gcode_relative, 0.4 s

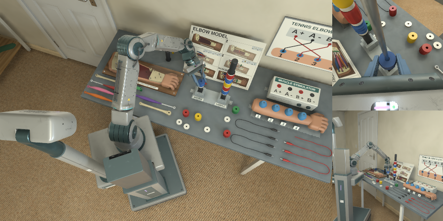R 247 -473 137, -68 -20 -71, -28 96 0, 39. Base. Camera -359 -167 1324, 39 -5 -92, -30 -95 -8

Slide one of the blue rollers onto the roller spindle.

G91 G1 X-0.2 Y0.2 Z-3.8 A0.0 B0.0 C0.0 S29.4
